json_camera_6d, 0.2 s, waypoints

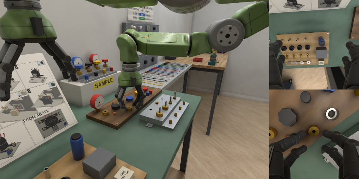R -18 66 650, 0 94 35, 94 -12 31, 34, tips 19 -25 147, 18 25 147, -18 24 146, -18 -24 146. L -214 -16 356, 1 94 35, 59 -29 76, 126, tips 18 74 147, 18 -74 147, -18 -74 147, -18 74 147. Base. Camera 323, 0 -94 -35
{"right": {"position": [-0.018, 0.066, 0.650], "rotation": [-0.331, -0.328, 0.885, 0.944, -0.119, 0.309], "gripper": 0.034, "thumb": [0.019, -0.025, 0.147], "index": [0.018, 0.025, 0.147], "middle": [-0.018, 0.024, 0.146], "ring": [-0.018, -0.024, 0.146]}, "left": {"position": [-0.214, -0.016, 0.356], "rotation": [-0.810, -0.202, 0.550, 0.586, -0.287, 0.758], "gripper": 0.126, "thumb": [0.018, 0.074, 0.147], "index": [0.018, -0.074, 0.147], "middle": [-0.018, -0.074, 0.147], "ring": [-0.018, 0.074, 0.147]}, "base": [0.000, 0.000, 0.000]}

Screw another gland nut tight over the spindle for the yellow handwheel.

{"right": {"position": [-0.017, 0.076, 0.654], "rotation": [-0.355, -0.325, 0.877, 0.935, -0.129, 0.331], "gripper": 0.034, "thumb": [0.019, -0.025, 0.146], "index": [0.018, 0.025, 0.147], "middle": [-0.018, 0.024, 0.146], "ring": [-0.018, -0.024, 0.146]}, "left": {"position": [-0.214, -0.016, 0.356], "rotation": [-0.810, -0.203, 0.550, 0.586, -0.286, 0.758], "gripper": 0.126, "thumb": [0.018, 0.074, 0.147], "index": [0.018, -0.074, 0.147], "middle": [-0.018, -0.074, 0.147], "ring": [-0.018, 0.074, 0.147]}, "base": [0.000, 0.000, 0.000]}
